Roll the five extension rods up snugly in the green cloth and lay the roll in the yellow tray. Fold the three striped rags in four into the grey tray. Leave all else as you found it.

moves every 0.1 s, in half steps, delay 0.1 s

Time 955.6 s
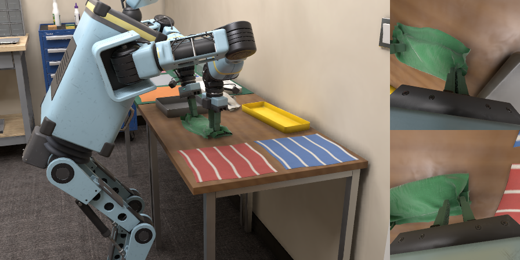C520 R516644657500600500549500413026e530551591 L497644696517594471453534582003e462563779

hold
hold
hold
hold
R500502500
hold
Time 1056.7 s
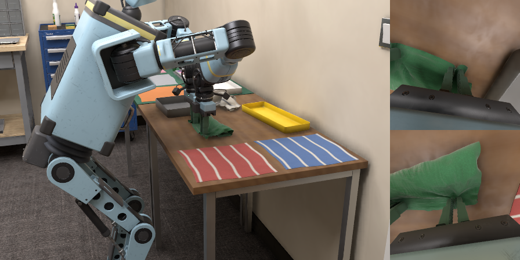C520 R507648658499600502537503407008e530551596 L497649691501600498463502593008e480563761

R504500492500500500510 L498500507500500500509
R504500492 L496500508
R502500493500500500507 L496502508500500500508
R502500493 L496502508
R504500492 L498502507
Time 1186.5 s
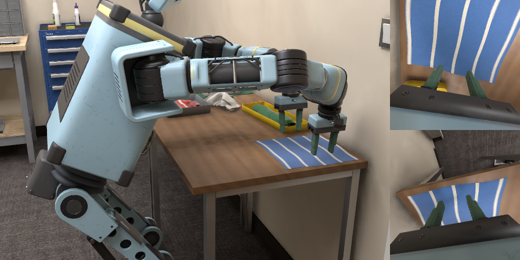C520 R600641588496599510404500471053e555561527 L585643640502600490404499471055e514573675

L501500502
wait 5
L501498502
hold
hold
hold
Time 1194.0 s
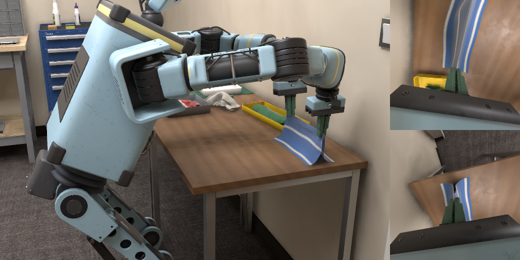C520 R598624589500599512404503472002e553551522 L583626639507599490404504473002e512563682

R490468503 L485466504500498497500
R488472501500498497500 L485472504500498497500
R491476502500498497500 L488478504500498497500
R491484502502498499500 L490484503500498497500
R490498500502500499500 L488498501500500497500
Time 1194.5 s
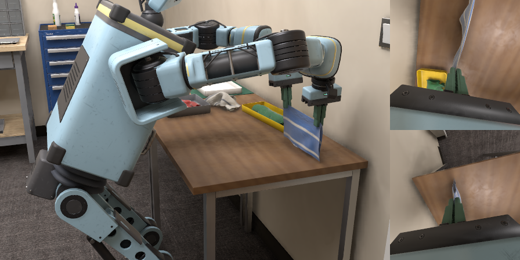C520 R595617590502599514404506471002e552547520 L580619640509599490404506471002e510559687

R487510500500500497500 L486510501502500496500
R483518498502500496500 L483518501
R480520498501500494500 L482518499502500496500
R479520496501500494500e496494488 L479520499502500496500
R478520497501500494500e495492487 L476522499502500493500
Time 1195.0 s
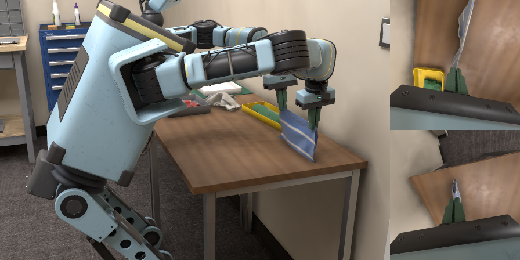C520 R590621590506599515405510471002e551547516 L575622639513599491405510471002e508560692

R475522494502500493500e496496485 L475522497502500493500
R475522494504500492500 L473520495503500490500
R471526492503500490500 L471526495503500490500
R469524493504500489500 L471524495503500488500e488496520
R468524492503500488500 L468524495503500488500
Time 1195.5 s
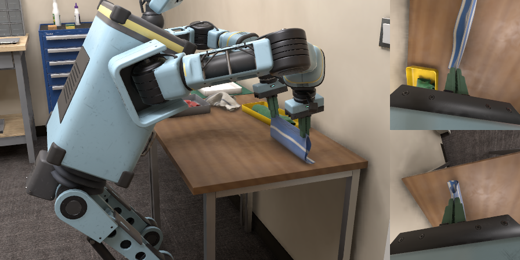C520 R583627589514597518406519472002e550546511 L568629638522597494406519472002e504561697

R467526490505500486500 L467524493503500488500
R467526490505500486500e496512475 L468526492503500488500
R467526490505500486500e498528471 L468528492505500486500
R469526489505500486500e497526474 L468528492505500486500
R469526489505500486500e497516480 L468528492505500486500
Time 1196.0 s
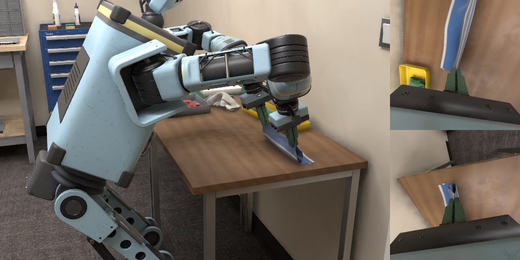C520 R575634586526594522409532473002e549550505 L559636636534594497409532473002e502562701

R467526490505500486500 L468526492503500485500
R469526489505500486500 L467526493503500485500
R469524489505500483500 L468524492505500483500
R469526489505498483500e498542481 L468524492506500485500e502512499
R470524491503500485500e497552480 L471524492506500485500e503520495
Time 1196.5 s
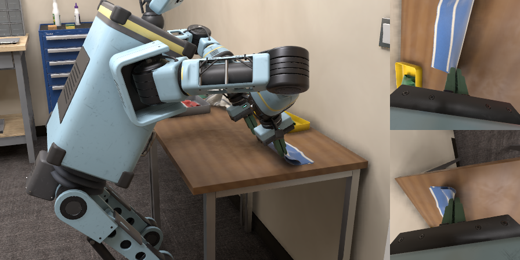C520 R566641583539588527415545474002e549557500 L551642633547588500415545475002e502566702

R473522491503500485500 L471524492506500485500e503526495
R475522491505500483500 L472522494503500485500
R475518491505500483500 L474518493503500485500
R474512493505500486500 L477514493505500486500
R477510493504500489500 L477512493506500488500
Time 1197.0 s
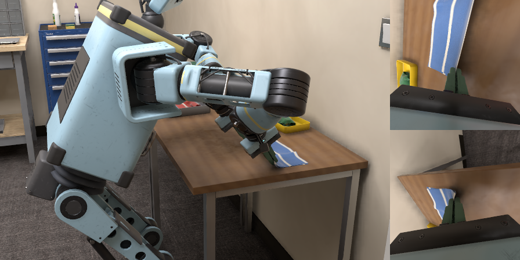C520 R559646581551581531422558476002e548568497 L544647631559581503422558477002e502574700

R479508493503500490500 L478508494504500489500
R481508495501500492500 L481506495502498493500
R488504497e498518497 L488504497502498496500
Re498512497
hold
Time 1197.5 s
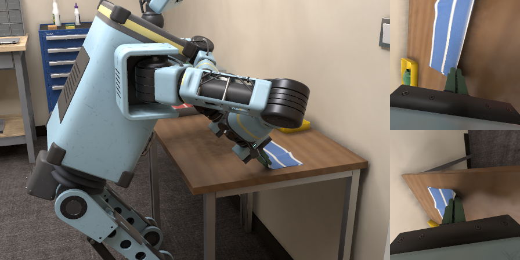C520 R555647580556577532426563477002e547573496 L540648630564576505426564478002e503577698

hold
hold
R500498500500500503512 L498498501500502503512
R503494500 L501494502
R500496500 L500496500
R500496500 L500498500
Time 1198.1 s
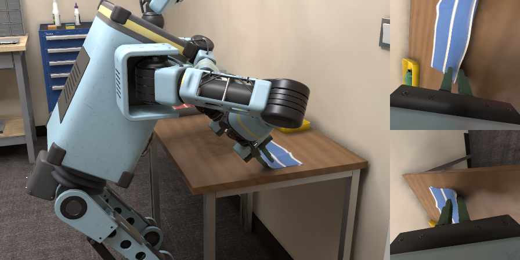C520 R556646580555577532425563477014e547572496 L541647630564577505426563478014e503576699

R496496498500500500500 L497496500
R491496495 L490496500
R487498493 L484498500e500498497
R485496491 L482498499e500498497
R484492492 L483490498e502494499
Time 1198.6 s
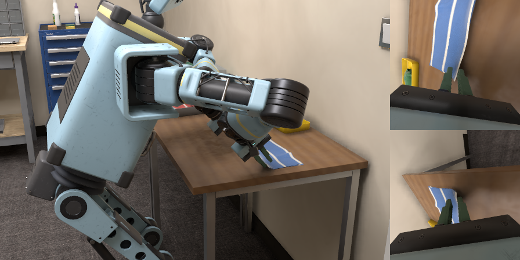C520 R554645579555577532425563477014e546572495 L538646630563577505425563478014e503575699

R484486492498500501500 L482486496500500503500e501490502
R479480496496500511500 L480480490497500512500
R476476501493502521504 L477478487493500523504
R481472502491502530500 L484472490491500530500
R491466502491500530500 L492468496491500530500
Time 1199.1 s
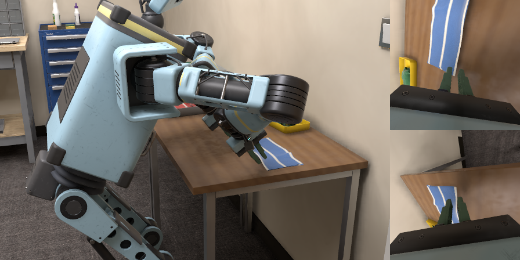C520 R548641578547584528419554476018e547566495 L533642628554584502419553476018e502570701

R497472500493500526500e497450500 L497472500493500526500
R499482498493500521500e498466504 L499482498493500521500
R500492500497500512500e498484504 L502490499496500511500
Re498496501
hold
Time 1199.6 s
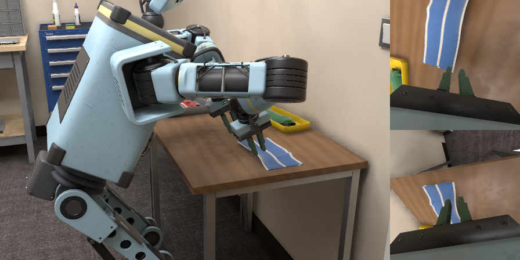C520 R548635578531592524411537473018e546558494 L532636627538592497411536473018e500566703

hold
R500500500
R500500500500500500503 L500500503500500500503
R500498500497494500500 L495494514501498504500
R503498500494488499503 L489484529500496510500e482478522
R503498500492482499500 L483474546500494513500e467470539
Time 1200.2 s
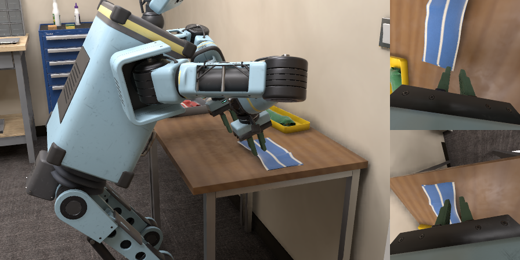C520 R548635578530593523412536469024e546558495 L531635630535594497410533472021e499564705

R503496500490476497504 L477468559501492517504e458470543
R504496502488470497500 L473466569500490523500e447470552
R505496503486466498503 L472466578500490526500e440472553
R504498502484466500500 L470468582500490526500
R505494503486466498504 L472470581501490524504
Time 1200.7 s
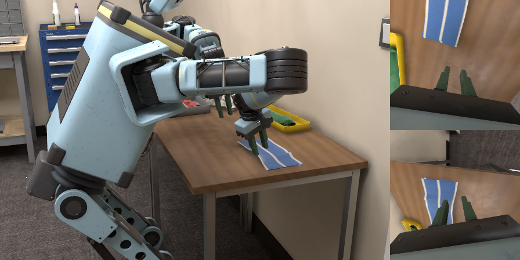C520 R549634579526595520425532442031e547553497 L524626649516599499408515464025e484556719

R505496503486466498500 L470480582501490524500
R505498503486466498504 L470488582500490523503
R507498502486466498500 L470494582500490516500e434502536
R507498502486466498503 L470498585502490509504e426504538
R505498503488466497500 L465502586502490503500e419510536
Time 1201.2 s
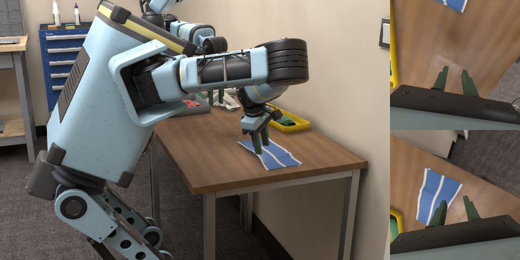C520 R551633580522596515448524418042e548549502 L516623671500600500410500456036e465556729

R504500505489466499503 L461504584500492500500e409514533
R505500506488464501500 L460504582500492500500e407516527
R507500509488464501503 L459506583500490500506e408518522
R506500511490464500500 L457508582501490502500e407520514
R504500512490466500503 L456508580502492499500e411520509
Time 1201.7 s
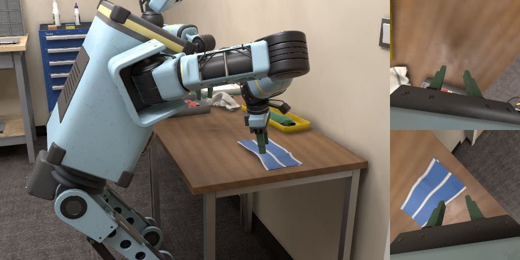C520 R552633582518598511478515404048e549546506 L505624693500600499414499448042e440561735

R503500513490466500500 L456510577502492499500
R504500515490464500503 L458512576501492502504
R505498516490464500500e505490529 L463518572501492502500
R505500516490466500500e505488532 L467524569500492500500
R504500515490468500500 L471536561500494500500
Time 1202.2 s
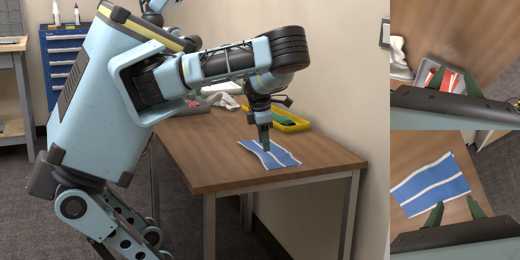C520 R553633586515599507510505401054e550544513 L494628713500600499418499442046e420566734

R504500515492472499504 L475544553500496500500
R503500513494478499500 L480540539
R502500509496484501500 L485530527502498499500
L493518513
R500500500500498500500
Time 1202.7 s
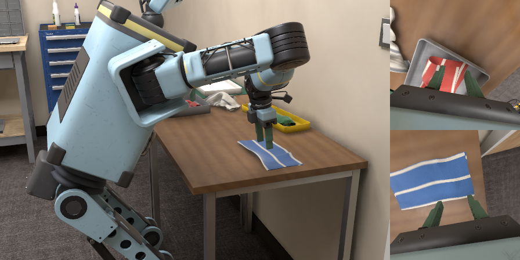C520 R553633588514599504528500404058e551544518 L489637723500600500420500440046e413569733

hold
hold
hold
L500502500
L503506500
L503510500
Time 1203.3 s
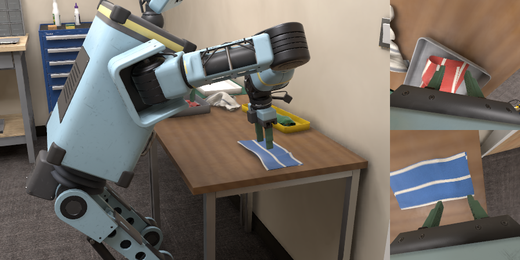C520 R553633588514599504528500404058e551544517 L489638723500600500420500440046e414568733

L501512502501498502500
L500512500
L500512500
L501512502
L501512502
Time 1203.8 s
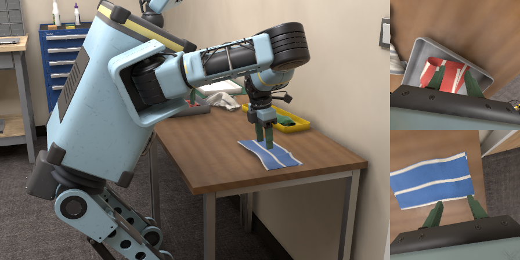C520 R553633588514599504528500404058e551544517 L489641723500600500420500440046e415569733

L503512500
L500510500
L500510500
L500512500
L500512500
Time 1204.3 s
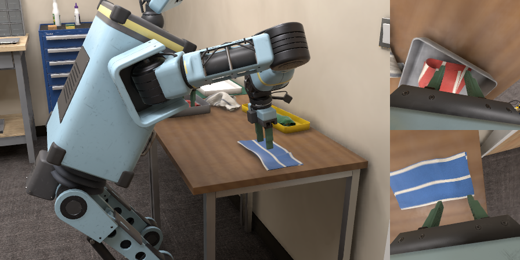C520 R553633588514599504528500404058e551544517 L490644723500600500420500440046e416569733

L500512500
L500512500
L500512500
L500510500
L500508500
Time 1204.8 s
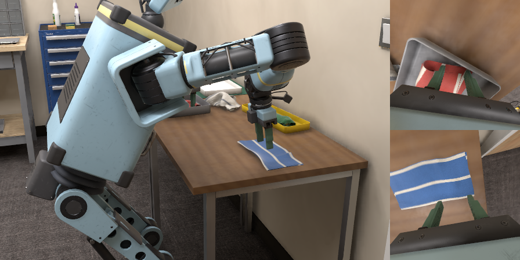C520 R553633588514599504528500404058e551544517 L489647723500600500420500440046e417569733

hold
hold
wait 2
L500504500
L500506500
L500506500
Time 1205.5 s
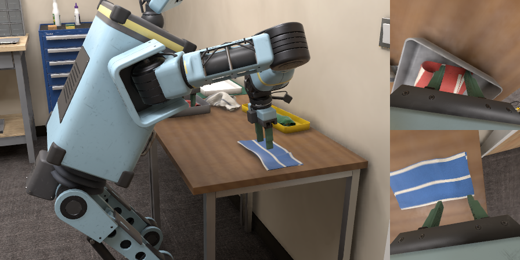C520 R553633588514599504528500404058e551544517 L489648723500600501420500440046e417569734

L500506500
hold
L500506500498500501503
L500506500498500501503
L500506500498500501497
hold
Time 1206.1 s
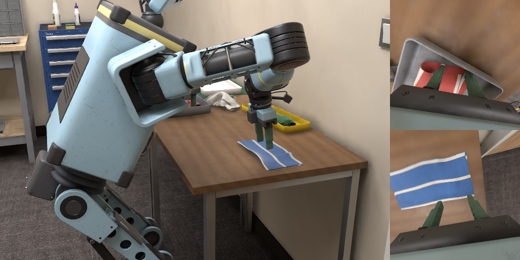C520 R553633588514599504528500404058e551544517 L490648723500600501420500440046e417569734

hold
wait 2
L497506500500500500500
L497506500499500498503
hold
hold
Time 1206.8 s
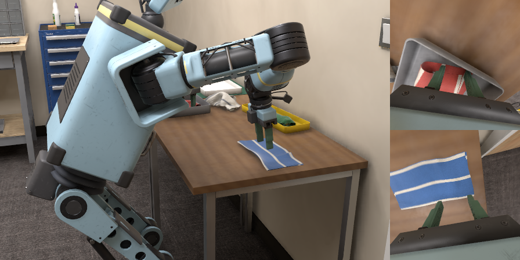C520 R553633588514599504528500404058e551544517 L490648723501600501420501440049e417569733

L499506498501500502497
hold
L497506500498500501500
hold
hold
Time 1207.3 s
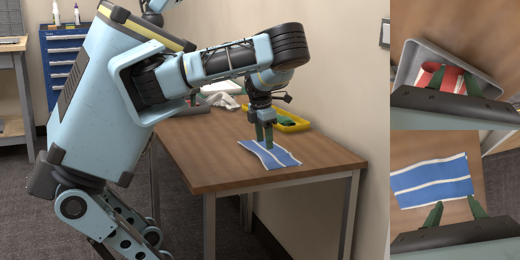C520 R553633588514599504528500404058e551544517 L490648723501600501420502440046e417569733

hold
L497506500498500501503
hold
L498506501498500501497
hold
hold
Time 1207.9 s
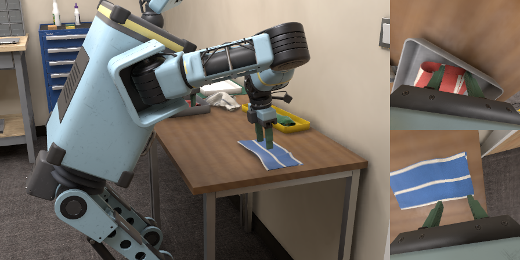C520 R553633588514599504528500404058e551544517 L490648723501600501420502440046e417569733

hold
L497506500501500502500
hold
L499506498500500500503
hold
hold
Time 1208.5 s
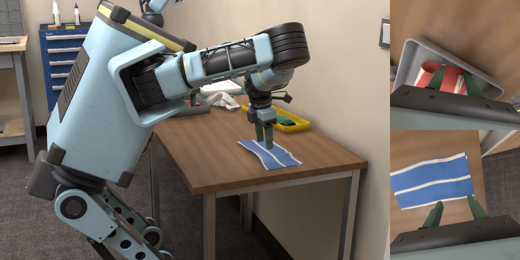C520 R553633588514599504528500404058e551544517 L490648723502600502420502440046e417569733

hold
hold
hold
L498506501500500500497
hold
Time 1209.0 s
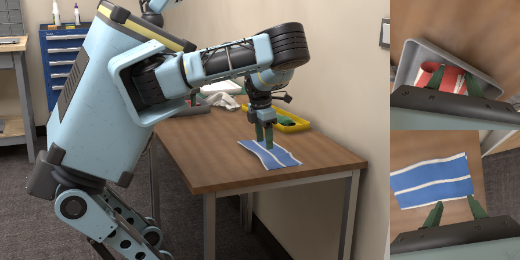C520 R553633588514599504528500404058e551544517 L490648723502600502420502440046e417569733

hold
hold
hold
L497506500498500501493
hold
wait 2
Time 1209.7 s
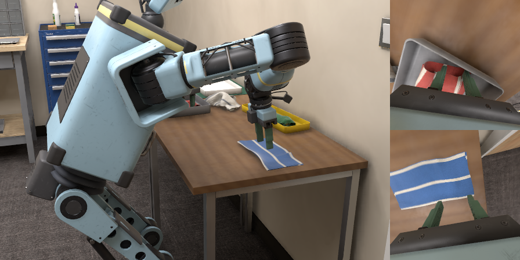C520 R553633588514599504528500404058e551544517 L490648723502600502420502440039e416569733

L498506501500500500491
hold
hold
hold
L497506500498498501492
hold
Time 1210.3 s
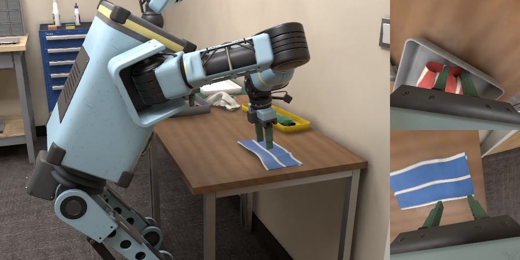C520 R553633588514599504528500404058e551544517 L490648723502600502420503440024e416569733

hold
hold
L497506500500500503492
hold
hold
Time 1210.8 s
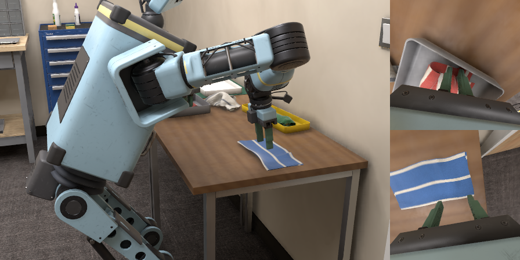C520 R553633588514599504528500404058e551544517 L490648723502600502420503440015e417569733

hold
L497508500498500501493
hold
L497506500
hold
L497506500500500500495
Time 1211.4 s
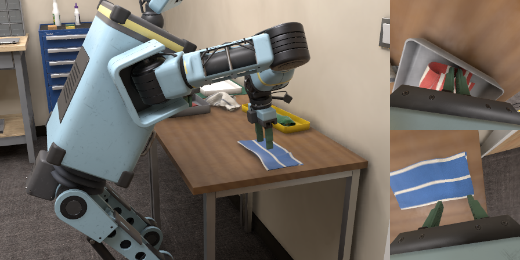C520 R553633588514599504528500404058e551544517 L490648723501600502420502440007e417569733

hold
hold
L498506501498500501500
hold
hold
hold
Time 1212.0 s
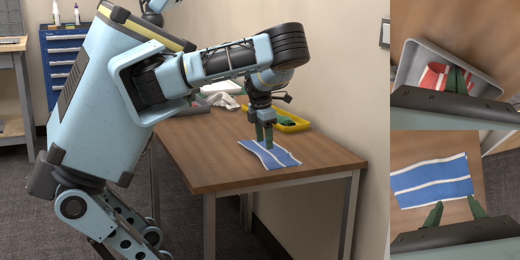C520 R553633588514599504528500404058e551544517 L490648723502600502420502440002e416569733

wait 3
L498492501
L498474501498500501500
L498452504497500502500
R500500500 L498434504
L501420507504500499500
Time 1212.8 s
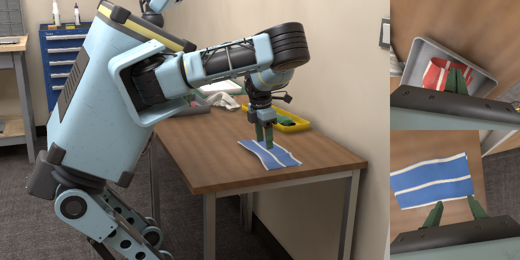C520 R553633588514599504528500404058e551544517 L489639724501600500420501440002e414568733

L506412511511500494500
L508410514514500489500
L510410515517500486500
L512412516517500486500
L517414512518502484500
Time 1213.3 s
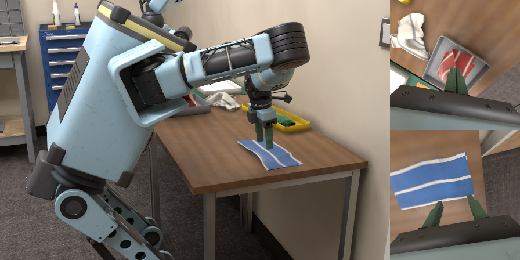C520 R553633588514599504528500404058e551544517 L492615727510599513421516441002e410567732

L521416507518504481500
L524416501521506478500
L529418498523506477500
L532420495521506476500
L532420492520508477500
